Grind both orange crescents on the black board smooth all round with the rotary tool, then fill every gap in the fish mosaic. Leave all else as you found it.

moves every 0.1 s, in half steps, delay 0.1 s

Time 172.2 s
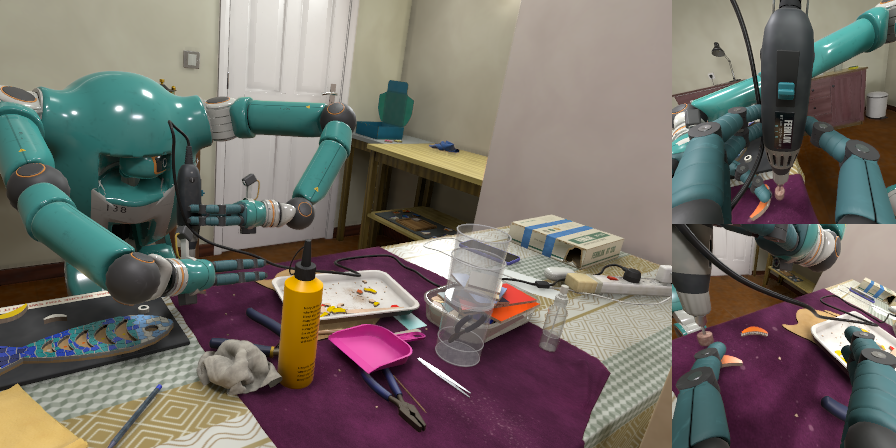C519 R458602453537533587590465475126t500425645i512574647m488574646e379567447 L436579472413494451451524584039t500528645i512472646m488472646e506537557

hold
hold
hold
hold
hold
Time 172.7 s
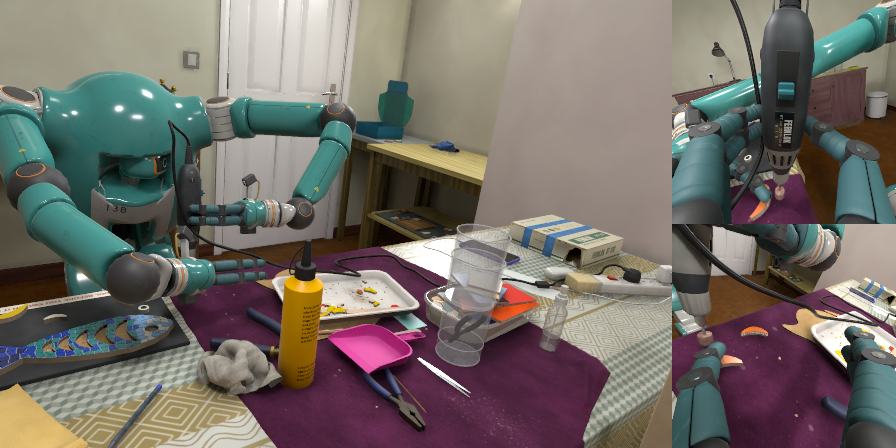C519 R458602453537533587590465475126t500425645i512574647m488574646e379567447 L436579472413494451451524584039t500528645i512472646m488472646e506537557

hold
hold
hold
hold
hold
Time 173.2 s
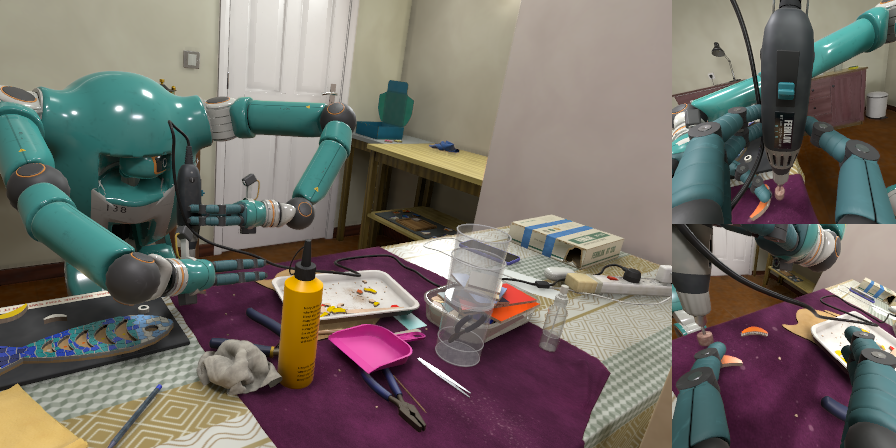C519 R458602453537533587590465475126t500425645i512574647m488574646e379567447 L436579472413494451451524584039t500528645i512472646m488472646e506537557

hold
R500502500
R501508497
R501512497
R501512497
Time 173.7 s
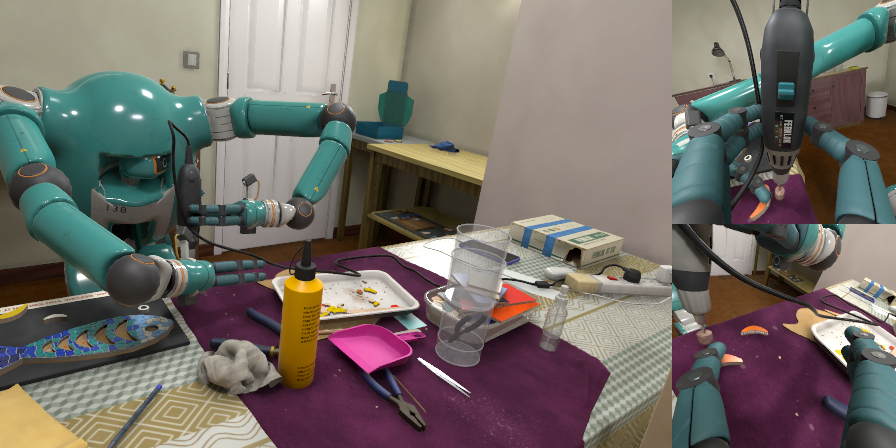C519 R458603453537533587590465475126t500425645i512574647m488574646e381567448 L436579472413494451451524584039t500528645i512472646m488472646e506537557

R499512498e530494526
R498514501e527496525
Rt500499500e516500516 L500500500
R500512500t500498500
Rt500497499
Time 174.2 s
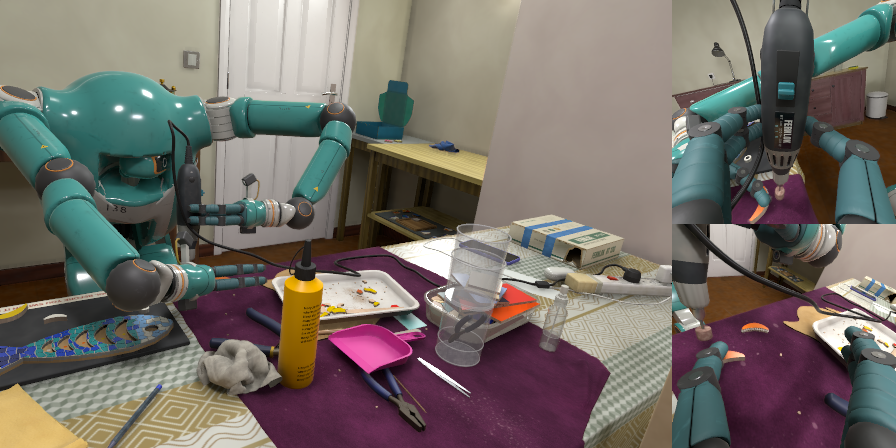C519 R458604453536532587591466475126t500427646i512574647m488574646e387566454 L436579472413494451451524584039t500528645i512472646m488472646e506537557

Rt500496499
hold
Rt500495498
Rt500495498
hold
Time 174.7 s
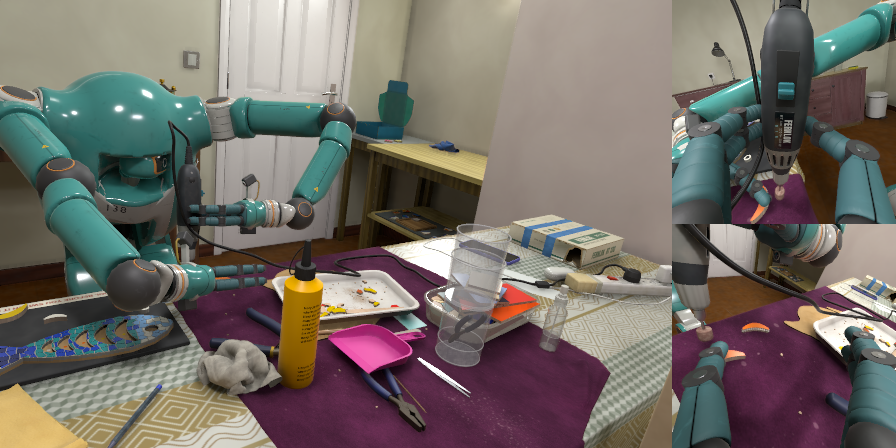C519 R458604453536532587591466475126t500427647i512574647m488574646e387566454 L436579472413494451451524584039t500528645i512472646m488472646e506537557

Rt500494498
Rt500494497
hold
hold
hold
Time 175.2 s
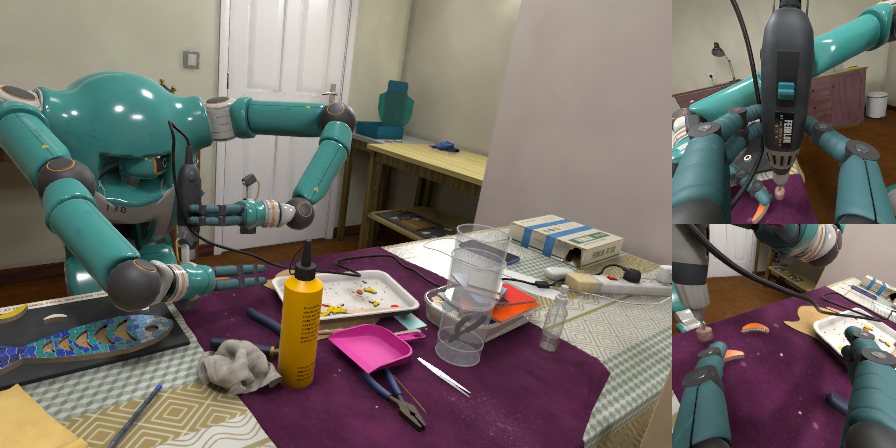C519 R458604453536532587591466475126t500425646i512574647m488574646e387566454 L436579472413494451451524584039t500528645i512472646m488472646e506537557

hold
hold
hold
hold
hold
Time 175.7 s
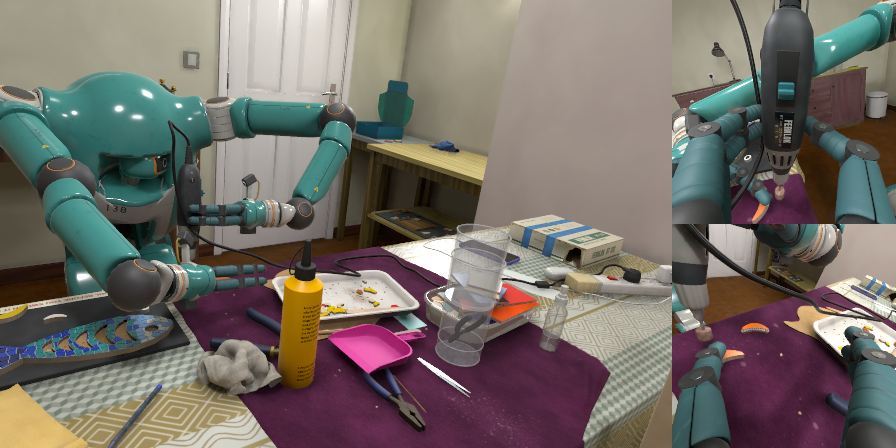C519 R458604453536532587591466475126t500425645i512574647m488574646e388566454 L436579472413494451451524584039t500528645i512472646m488472646e506537557

Rt500495498
hold
hold
hold
hold
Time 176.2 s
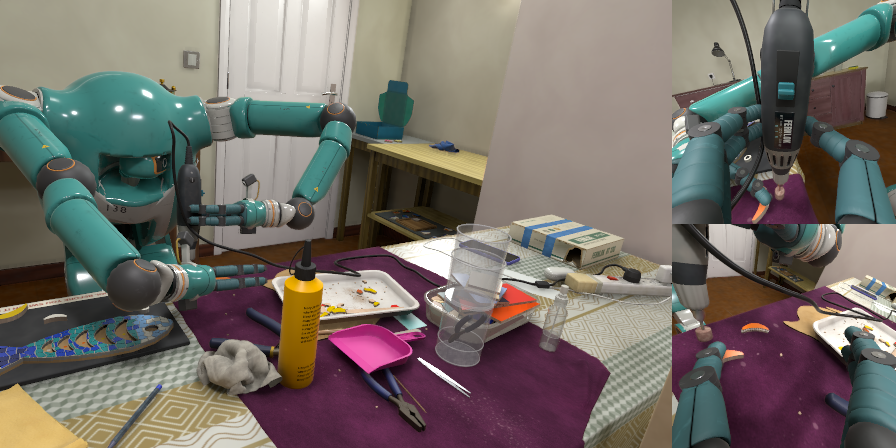C519 R458604453536532587591466475126t500425646i512574647m488574646e388566454 L436579472413494451451524584039t500528645i512472646m488472646e506537557

hold
hold
hold
hold
hold
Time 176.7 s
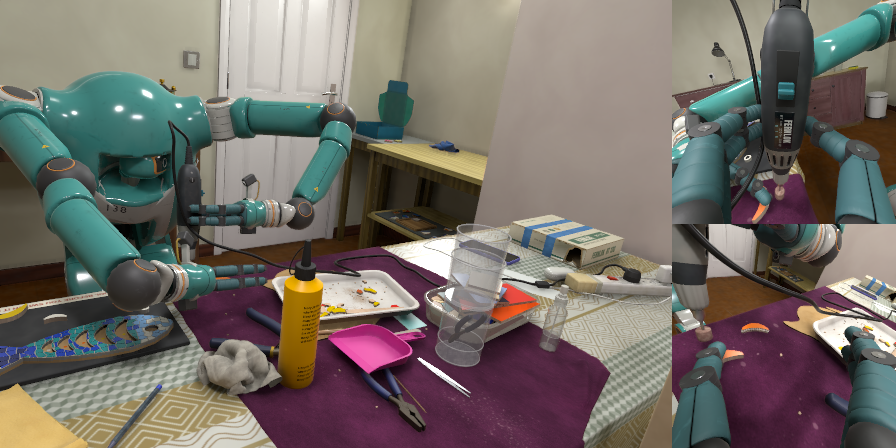C519 R458604453536532587591466475126t500425646i512574647m488574646e388566454 L436579472413494451451524584039t500528645i512472646m488472646e506537557

hold
hold
R499514496496500495500e491506492
R499516496493498492500t500496498e483508487
R498518494491498492500e480510485
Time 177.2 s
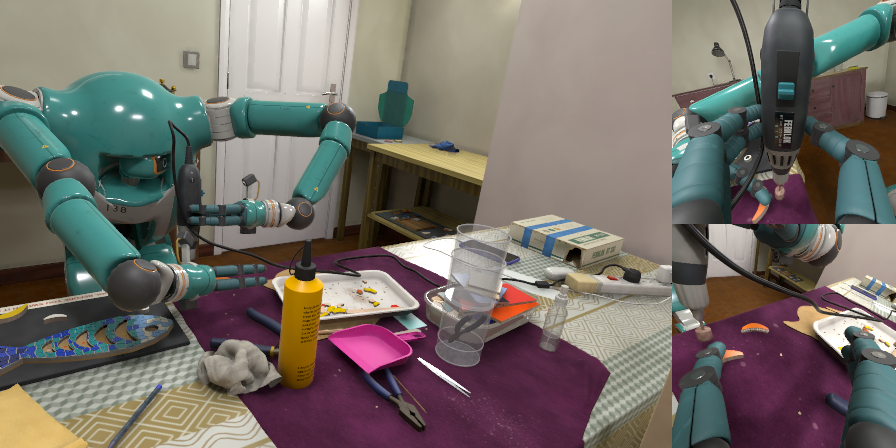C519 R458604453536532587591466475126t500425646i512574647m488574646e387566454 L436579472413494451451524584039t500528645i512472646m488472646e506537557

R498520494491498492500
hold
Rt500495497
R500522494
hold
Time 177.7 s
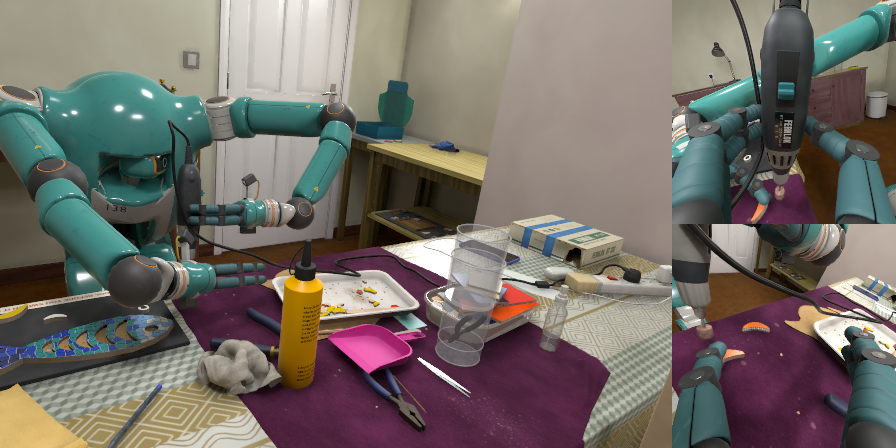C519 R458604453535534587591465477126t500426646i512574647m488574646e385566452 L436579473413494451451524584039t500528645i512472646m488472646e506537557

hold
Rt500494498
hold
hold
hold
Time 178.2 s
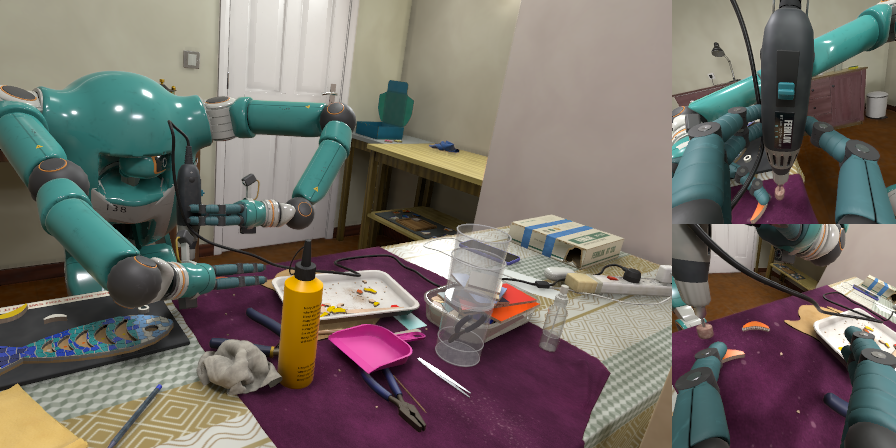C519 R458604453536534587591465477126t500426645i512574647m488574646e385566452 L435579472413494451451524584039t500528645i512472646m488472646e506537557

Rt500493498
hold
Rt500493497
hold
hold
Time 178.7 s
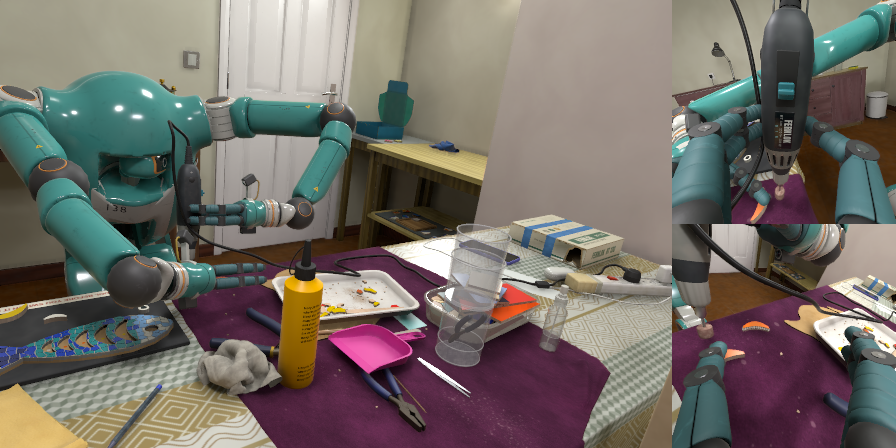C519 R458604453536534587591465477126t500426646i512574647m488574646e385566452 L435579472413494451451524584039t500528645i512472646m488472646e506537557

hold
Rt500493496
hold
Rt500492496
Rt500492497
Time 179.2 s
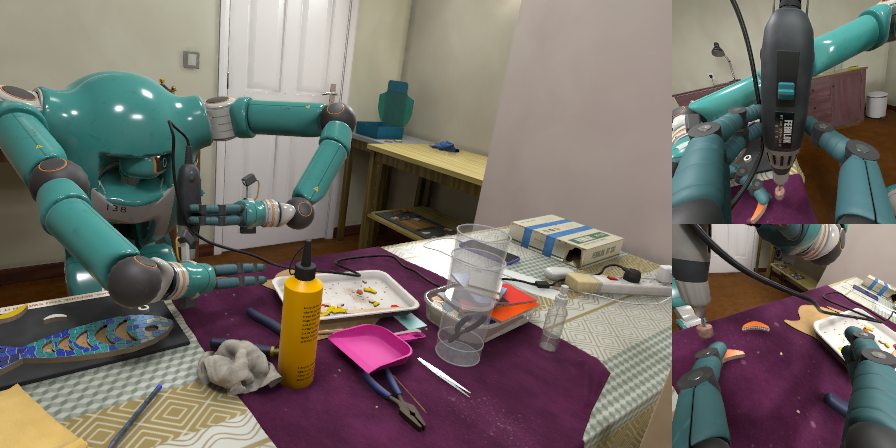C519 R458604453536534587591465477126t500426645i512574647m488574646e385566452 L436579472413494451451524584039t500528645i512472646m488472646e506537557

hold
hold
hold
hold
hold
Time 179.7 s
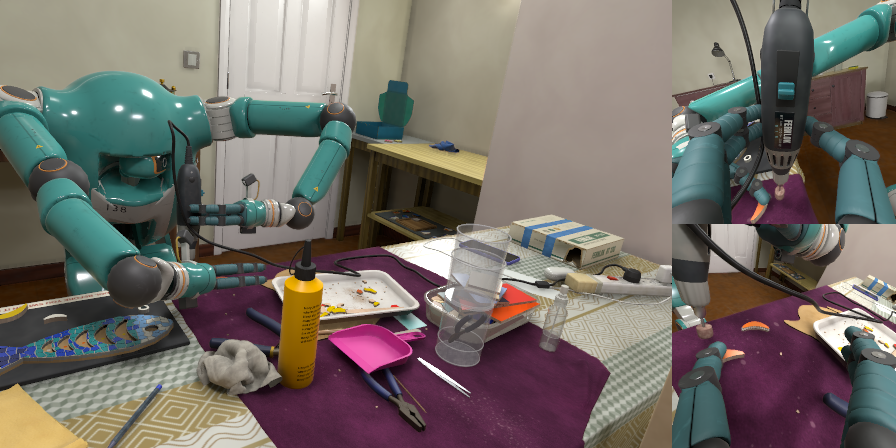C519 R458604453536534587591465477126t500425646i512574647m488574646e385566452 L436579472413494451451524584039t500528645i512472646m488472646e506537557

hold
hold
hold
hold
hold
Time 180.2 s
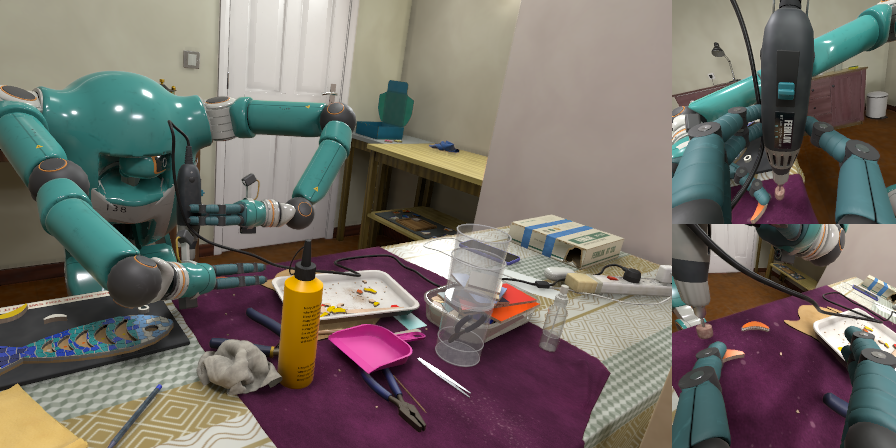C519 R458604453536534587591465477126t500425646i512574647m488574646e385566452 L436579472413494451451524584039t500528645i512472646m488472646e506537557

L497502492
L495504485
Rt500492496 L494508477
Re485512492 L494510475
L498508482
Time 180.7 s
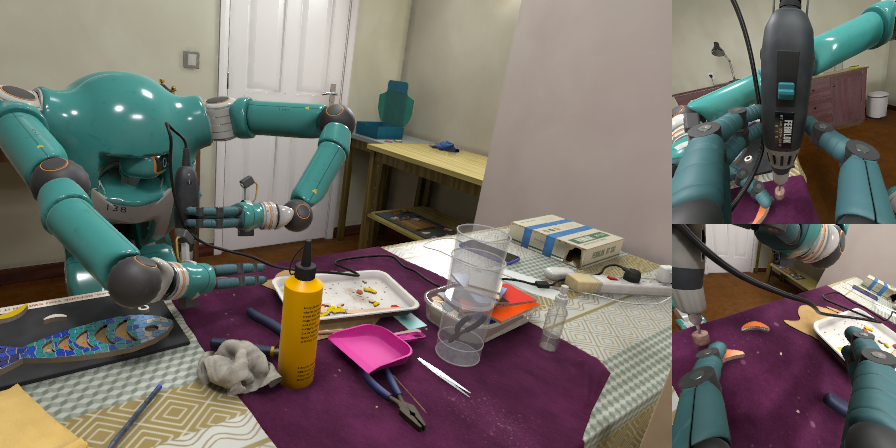C519 R458604453536534587591465477126t500425646i512574647m488574646e386566453 L435580470413494451451524584039t500528645i512472646m488472646e505538555

L503502489
L506500492
L506500494
Rt500492497
L503498497
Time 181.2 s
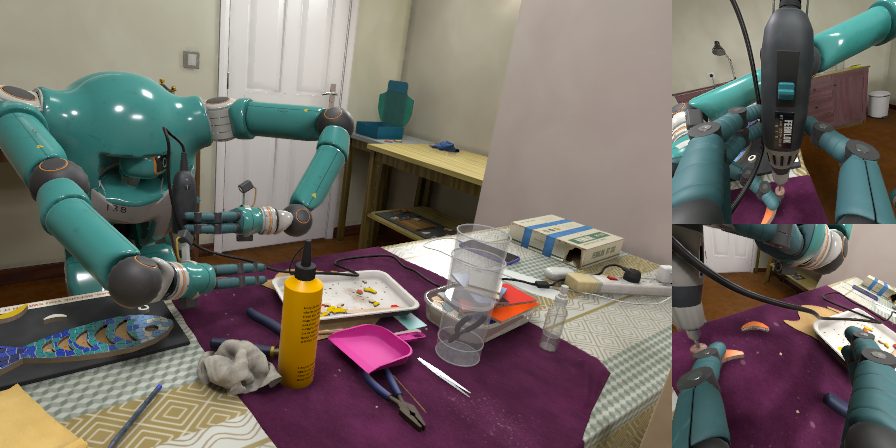C519 R458604453536534587591465477126t500425645i512574647m488574646e385566452 L435581467413494451451524584039t500528645i512472646m488472646e504539552

hold
hold
hold
hold
hold
